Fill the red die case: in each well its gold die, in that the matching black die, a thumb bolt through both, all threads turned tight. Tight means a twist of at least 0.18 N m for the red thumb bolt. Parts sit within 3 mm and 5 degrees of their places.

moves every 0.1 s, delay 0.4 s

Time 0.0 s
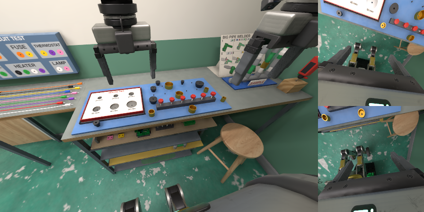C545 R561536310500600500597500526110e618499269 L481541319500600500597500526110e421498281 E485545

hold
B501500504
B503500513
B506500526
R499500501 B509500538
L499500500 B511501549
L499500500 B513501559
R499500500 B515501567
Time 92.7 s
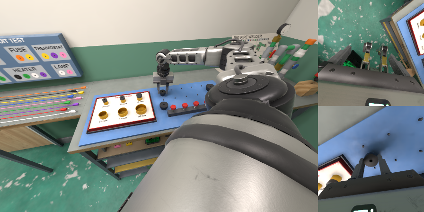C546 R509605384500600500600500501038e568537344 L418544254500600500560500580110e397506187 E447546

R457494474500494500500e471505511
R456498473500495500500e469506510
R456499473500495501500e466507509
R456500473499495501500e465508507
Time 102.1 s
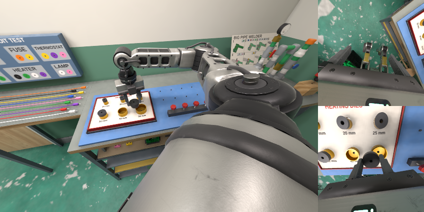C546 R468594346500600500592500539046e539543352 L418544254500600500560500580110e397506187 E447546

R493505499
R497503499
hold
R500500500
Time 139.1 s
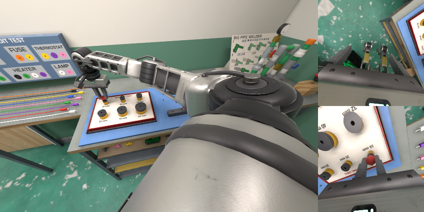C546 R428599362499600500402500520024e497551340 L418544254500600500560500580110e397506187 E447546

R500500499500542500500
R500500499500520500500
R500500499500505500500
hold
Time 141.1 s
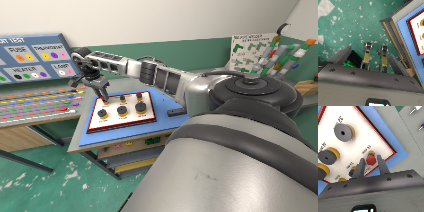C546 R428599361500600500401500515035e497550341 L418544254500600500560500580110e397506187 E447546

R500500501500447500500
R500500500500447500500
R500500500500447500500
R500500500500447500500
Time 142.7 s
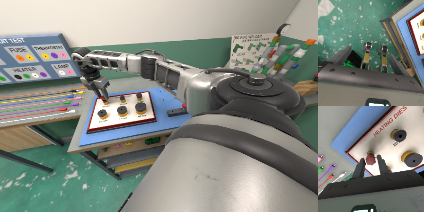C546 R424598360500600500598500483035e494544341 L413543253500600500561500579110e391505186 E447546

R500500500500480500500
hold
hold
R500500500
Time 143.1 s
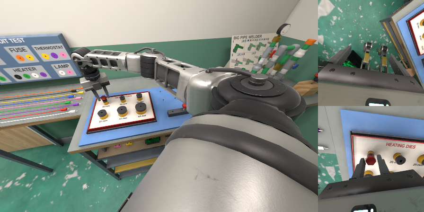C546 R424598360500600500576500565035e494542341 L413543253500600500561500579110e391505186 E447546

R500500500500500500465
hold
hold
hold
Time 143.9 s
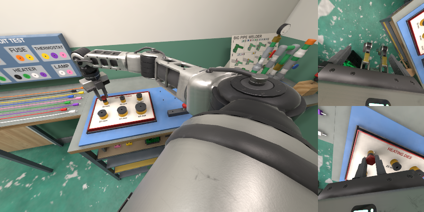C546 R424598360500600500569500572024e493542341 L413543253500600500561500579110e391505186 E447546

R500500500500553500500
R500500500500554500500
R500500500500554500500
R500500500500553500500
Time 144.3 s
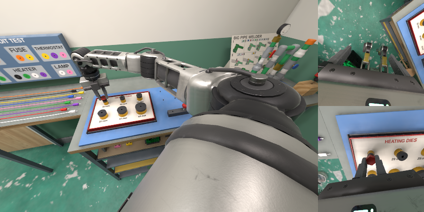C546 R424598360500600500598500518024e493543341 L413543253500600500561500579110e391505186 E447546

R500500500500553500500e500507498
R501500500500553500500
R501500500500553500500
R501500500500554500500
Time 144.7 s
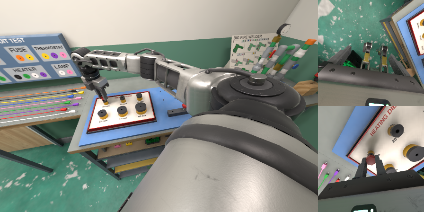C546 R424598360500600500586500449024e493543340 L413543253500600500561500579110e391505186 E447546

R501500500500554500500
R501500500500553500500
R501500500500553500500
R501500499500553500500
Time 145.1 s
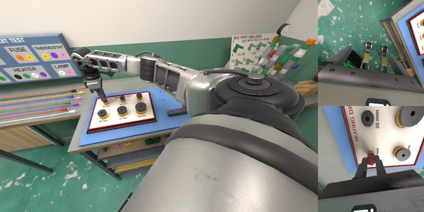C546 R428599361500600500514500401024e497547341 L418544254500600500560500580110e397506187 E447546

R501500499500553500500
R501500499500553500500
R501500499500554500500
R500500499500554500500
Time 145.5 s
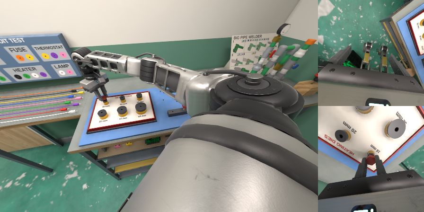C546 R428599362500600500438500421024e497548341 L418544254500600500560500580110e397506187 E447546

R500500499500553500500
R500500499500553500500
R500500499500553500500
R500500499500553500500
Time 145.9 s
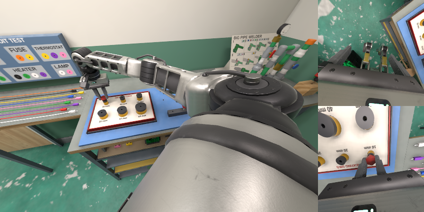C546 R428599362500600500400500491024e497550341 L418544254500600500560500580110e397506187 E447546

R500500499500553500500
R500500499500553500500
R500500499500541500500e497506497
R500500499500520500500
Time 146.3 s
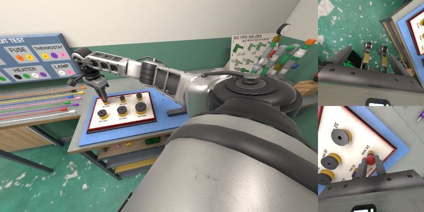C546 R428599362500600500418500557024e497551340 L418544254500600500560500580110e397506187 E447546

hold
hold
R500500499500500500511
hold
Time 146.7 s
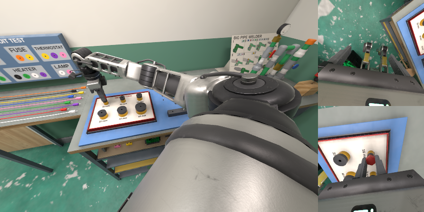C546 R428599361500600500471500596024e497553339 L418544254500600500560500580110e397506187 E447546

R500500500500499500500
hold
R500500501500496500500
R500500501500478500500
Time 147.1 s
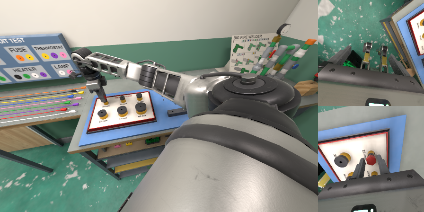C546 R424598360500600500473500596035e492552338 L413543253500600500561500579110e391505186 E447546

R500500500500458500500
R500500500500449500500
R500499500500447500500
R500499501500446500500
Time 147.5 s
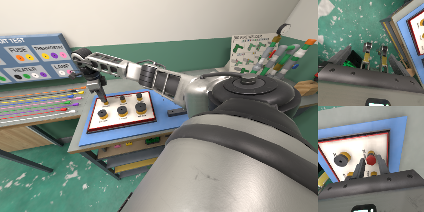C546 R424598360500600500459500591035e492552338 L413543253500600500561500579110e391505186 E447546

R500500500500446500500
R500501500500447500500
R500500500500447500500
R500500500500447500500
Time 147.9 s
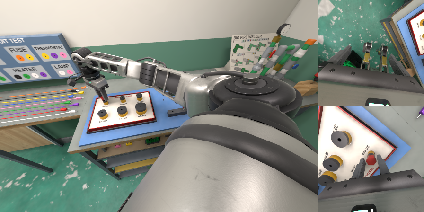C546 R424598360500600500406500535035e492549339 L413543253500600500561500579110e391505186 E447546

R500500500500447500500
R500500500500447500500
R500499500500447500500
R500500500500447500500
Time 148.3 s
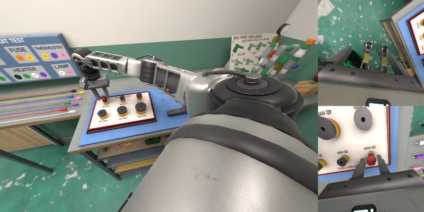C546 R424598360500600500410500457035e493548339 L413543253500600500561500579110e391505186 E447546

R500500500500447500500
R500500500500447500500
R500500500500447500500
R500500500500446500500
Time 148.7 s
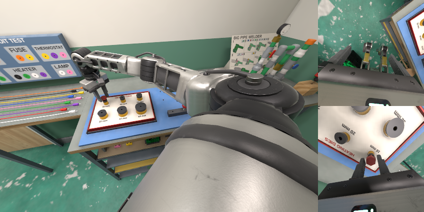C546 R424598360500600500469500405035e493546340 L413543253500600500561500579110e391505186 E447546

R500500500499446500500
R500500500499447500500
R500500500500447500500
R500500500500447500500
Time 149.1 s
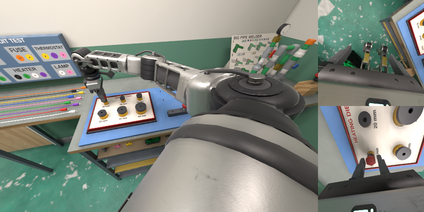C546 R424598360500600500547500412035e493545340 L413543253500600500561500579110e391505186 E447546

R500500500500447500500
R500500500500447500500
R500500500500447500500
R499500500500447500500
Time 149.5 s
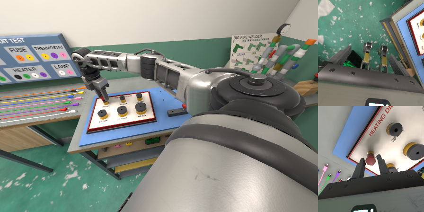C546 R424598360500600500593500463035e493544341 L413543253500600500561500579110e391505186 E447546

R500500500500450500500
R500500500500469500500
R500500500500489500500
hold
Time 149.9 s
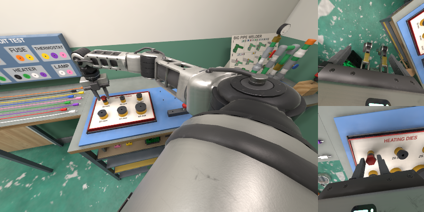C546 R424598360500600500587500550035e493542341 L413543253500600500561500579110e391505186 E447546

hold
R500500500500501500465
hold
R500500500500500500500
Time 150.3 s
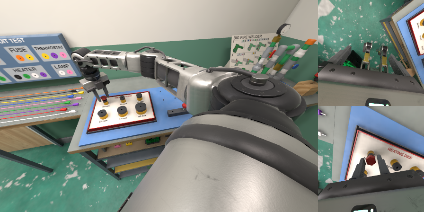C546 R424598360500600500569500572035e493542341 L413543253500600500561500579110e391505186 E447546

hold
R500500500500503500500
R500500500500521500500e500505499
R500500500500541500500
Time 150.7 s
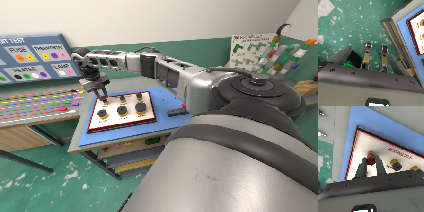C546 R424598360500600500570500572024e493542341 L413543253500600500561500579110e391505186 E447546

R500500500500549500500
R500500500500550500500
R500500500500551500500
R500500500500551500500
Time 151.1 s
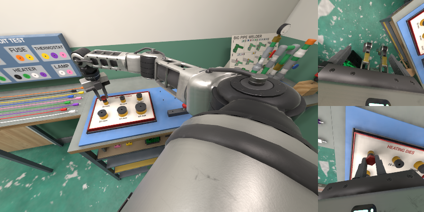C546 R428599361500600500583500555024e498544342 L418544254500600500560500580110e397506187 E447546

R500500500500551500500
R500500500500551500500
R500500500500551500500
R500500500500551500500
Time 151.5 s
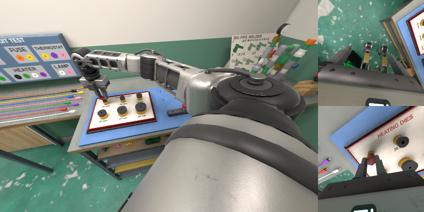C546 R428599361500600500596500473024e498545342 L418544254500600500560500580110e397506187 E447546

R500500500500551500500
R500500500500551500500
R501500500500551500500
R501500500500551500500
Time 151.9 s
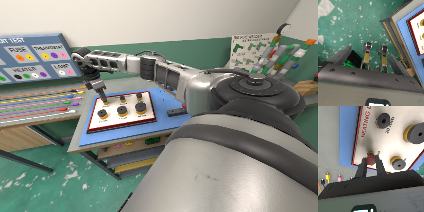C546 R428599361500600500550500414024e497546342 L418544254500600500560500580110e397506187 E447546

R500500500500551500500
R500500499500551500500
R500500499500551500500
R500500499500551500500e499506498
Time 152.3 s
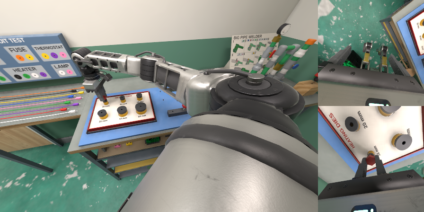C546 R428599361500600500476500403024e497547342 L418544254500600500560500580110e397506187 E447546

R500500499500551500500
R500500499500551500500
R500500499500550500500
R500500499500550500500
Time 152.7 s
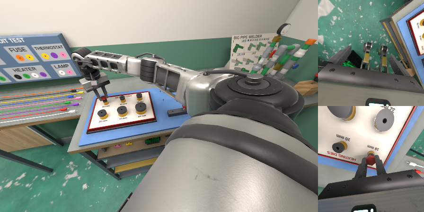C546 R428599361500600500415500447024e497549341 L418544254500600500560500580110e397506187 E447546

R500500499500551500500
R500500499500551500500
R500500499500551500500
R500500499500548500500
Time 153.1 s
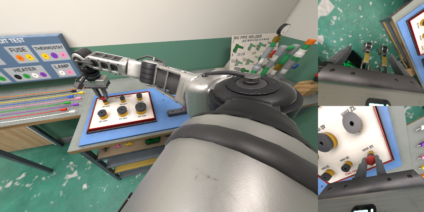C546 R424598360500600500402500521024e493549339 L413543253500600500561500579110e391505186 E447546

R500500499500530500500
R500500500500511500500
hold
hold
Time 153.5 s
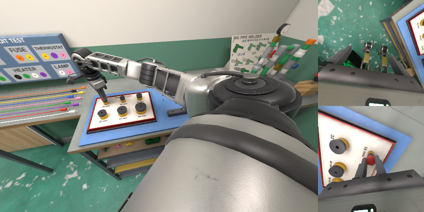C546 R424598360500600500443500582024e492551338 L413543253500600500561500579110e391505186 E447546

R500500500500502500517
hold
hold
hold
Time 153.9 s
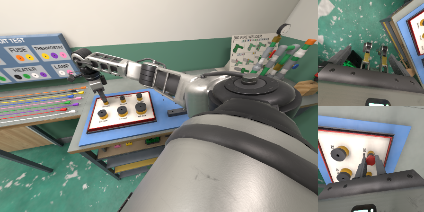C546 R424598360500600500450500587024e492551338 L413543253500600500561500579110e391505186 E447546

R500499500500488500500
R500498500500465500500
R500498500500450500500
R500498500500446500500
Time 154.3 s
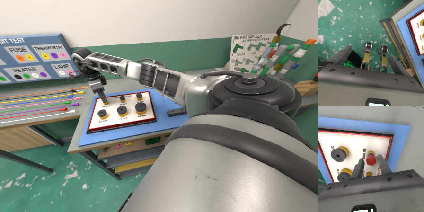C546 R424598360500600500451500587041e492551338 L413543253500600500561500579110e391505186 E447546

R500498500500445500500
R500498500500445500500
R500498500500446500500
R500498500500446500500
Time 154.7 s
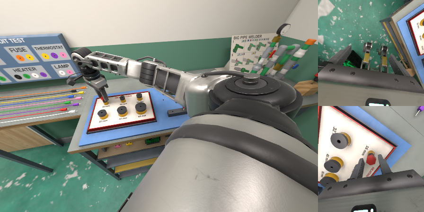C546 R424598360500600500413500549041e493550339 L413543253500600500561500579110e391505186 E447546

R500498500500445500500
R500497500500445500500e499499500
R502493500500455500500
R505486499500473500500
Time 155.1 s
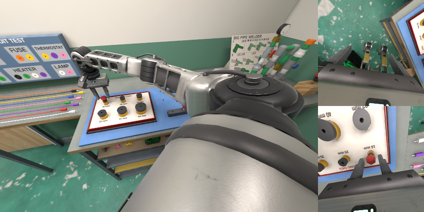C546 R424597360500600500405500469041e493547340 L413543253500600500561500579110e391505186 E447546

R514481499500485500500
R529483496500487500500
R541489495500486500500
R549496494500485499500
